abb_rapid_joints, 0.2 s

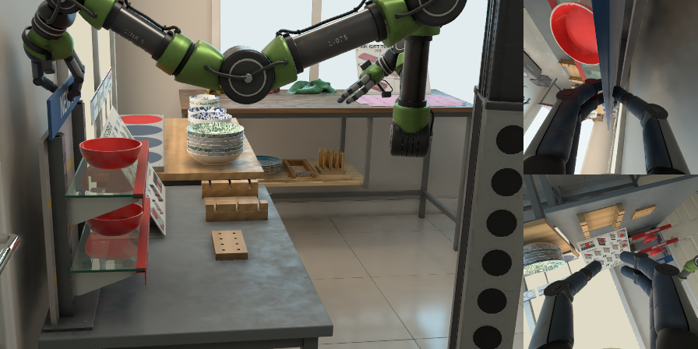R joints 87 -6 139 55 -107 -147, 273 -431 265, 64 55 -54, -47 83 29, 26, tips 0 -22 146, 12 21 146, -12 21 146. L joints 19 60 62 25 -88 -164, 772 340 374, 2 -52 -85, 95 26 -14, 0, tips 0 9 145, 12 -8 147, -12 -8 147. Torso joints 636. Base. Camera 129 1567 591, 19 -94 -28, -98 -20 2
T_ROB_R: MoveAbsJ [87.1,-6.0,139.0,55.2,-107.3,-147.4], vmax, fine, tool0;
T_ROB_R: g_MoveTo 25.5;
T_ROB_R: Set_thumb [0.0,-21.6,145.7];
T_ROB_R: Set_index [11.5,21.0,146.3];
T_ROB_R: Set_middle [-11.5,21.1,146.3];
T_ROB_L: MoveAbsJ [19.3,60.4,62.1,25.1,-87.9,-163.9], vmax, fine, tool0;
T_ROB_L: g_MoveTo 0.0;
T_ROB_L: Set_thumb [0.0,8.9,144.5];
T_ROB_L: Set_index [11.5,-7.5,146.6];
T_ROB_L: Set_middle [-11.5,-7.8,146.6];
Set_torso [635.5];
Set_base [0.0,0.0,0.0];

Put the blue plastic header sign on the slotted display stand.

T_ROB_R: g_MoveTo 25.1;
T_ROB_R: Set_thumb [0.0,-21.4,145.5];
T_ROB_R: Set_index [11.5,21.1,146.2];
T_ROB_R: Set_middle [-11.5,21.4,147.1];
T_ROB_L: MoveAbsJ [19.4,60.1,62.0,25.1,-87.6,-164.1], vmax, fine, tool0;
T_ROB_L: Set_thumb [0.0,-16.1,130.5];
T_ROB_L: Set_index [11.5,14.4,134.6];
T_ROB_L: Set_middle [-11.5,14.3,134.6];
Set_base [0.2,-0.1,0.0];
